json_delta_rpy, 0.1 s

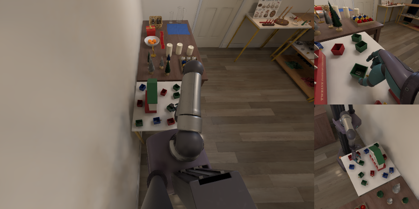R 434 -94 72, 48 33 -81, 56 -83 0, 43, tips 15 7 124, 15 86 125, 6 43 75, -10 40 66, -21 39 60. Base. Camera 8 141 935, 49 -9 -87, -19 -98 0

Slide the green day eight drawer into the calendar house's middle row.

{}
